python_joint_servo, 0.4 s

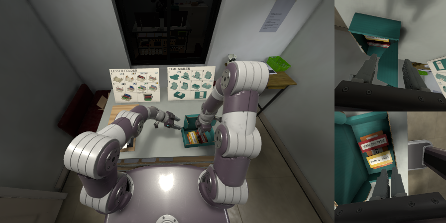R joints 6 34 0 130 -5 18 -95, 364 -225 189, -5 -2 -100, -100 -7 5, 10. L joints -18 22 85 33 72 47 -125, 452 -98 147, 4 -74 -67, 100 6 0, 57. Torso joints 847. Base. Camera 18 -3 865, 60 -2 -80, -4 -100 0
right.servo_j([0.097, 0.597, -0.007, 2.276, -0.088, 0.319, -1.657])
right.gripper.move(0.010)
left.servo_j([-0.309, 0.393, 1.490, 0.572, 1.262, 0.812, -2.185])
left.gripper.move(0.057)
torso.move(0.847)
base.move(0.000, 0.000, 0.000)

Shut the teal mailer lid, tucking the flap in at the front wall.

right.servo_j([0.060, 0.511, -0.093, 2.175, -0.016, 0.521, -1.690])
right.gripper.move(0.039)
left.servo_j([-0.293, 0.428, 1.415, 0.630, 1.293, 0.831, -2.227])
